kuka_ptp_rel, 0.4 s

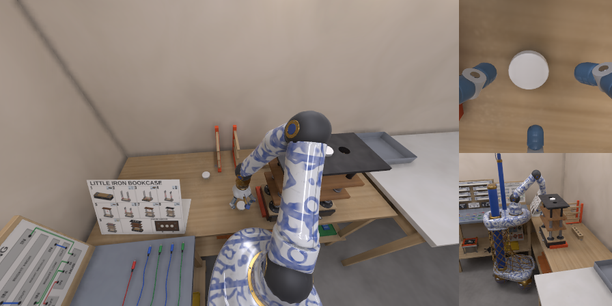R joints 21 38 32 130 -51 24 -13, 398 47 851, 0 0 -100, 39 92 0, 80, tips 0 -48 147, 42 24 147, -41 24 146. Torso joints 581. Base. Head -6 46. Camera 20 143 1607, 69 -7 -72, -10 -100 0

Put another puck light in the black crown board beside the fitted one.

PTP_REL {A1 -2.47, A2 2.64, A3 -4.26, A4 -0.25, A5 -3.60, A6 -3.03, A7 2.16}
GRIP(61.2)
SET_thumb({thumb_x 0.0, thumb_y 10.4, thumb_z -1.5})
SET_index({index_x -12.4, index_y -7.5, index_z -2.2})
SET_middle({middle_x 11.5, middle_y -6.6, middle_z -2.0})
